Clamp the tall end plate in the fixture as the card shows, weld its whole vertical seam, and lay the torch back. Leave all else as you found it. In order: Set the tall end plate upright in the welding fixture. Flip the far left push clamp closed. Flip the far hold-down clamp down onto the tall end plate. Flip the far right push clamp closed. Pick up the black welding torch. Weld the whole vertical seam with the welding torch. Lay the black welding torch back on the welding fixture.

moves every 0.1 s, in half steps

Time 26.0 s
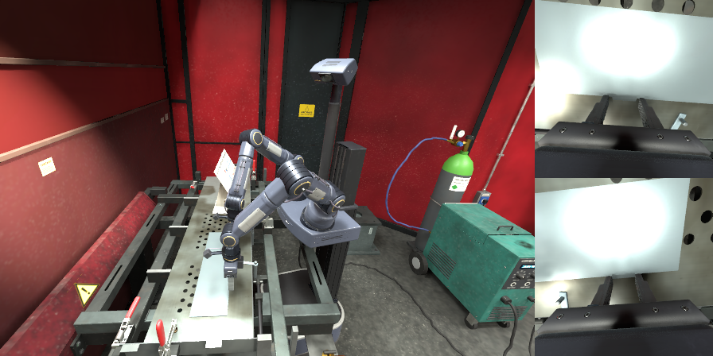C524 R470688481500600500492500600040e484569530 L474687423500600500493500600053e525569422

R500494502500500494500
R500488500500500492500
R500482500500500490500
R500480500500500492500
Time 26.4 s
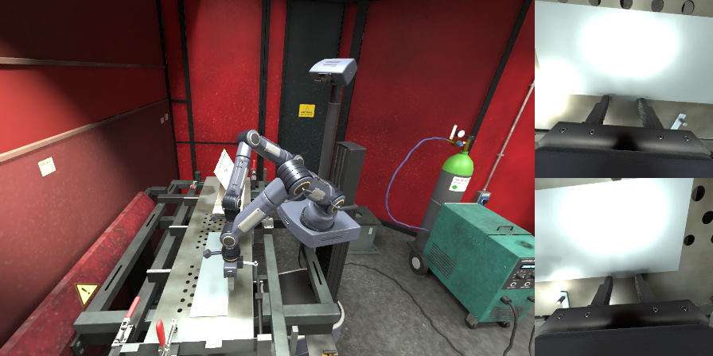C524 R470687481505600501492500600040e482571532 L474687424500600500493500600054e526569422

hold
hold
hold
hold
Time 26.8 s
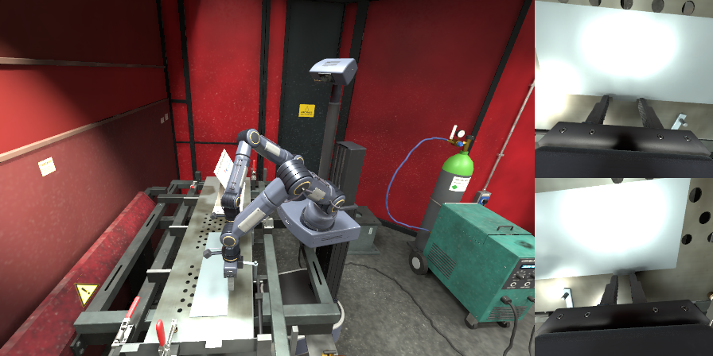C524 R470685481507600500492500600021e481570533 L474687423500600500493500600053e526569422

hold
L502498502
hold
R502498502
